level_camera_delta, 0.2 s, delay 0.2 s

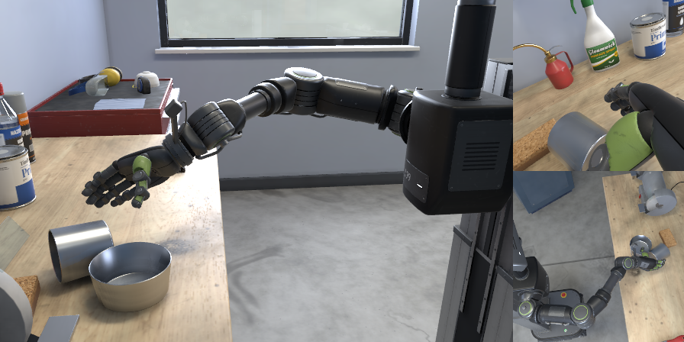R -246 318 707, -37 55 -75, -83 16 53, 83, tips 16 -13 108, 25 111 103, 7 113 108, -11 113 103, -31 103 87. Camera 435, 0 35 94, 100 0 0

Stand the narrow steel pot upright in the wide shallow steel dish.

R484522504493519490500t500499500i500500500m500500500r500500500l499502498
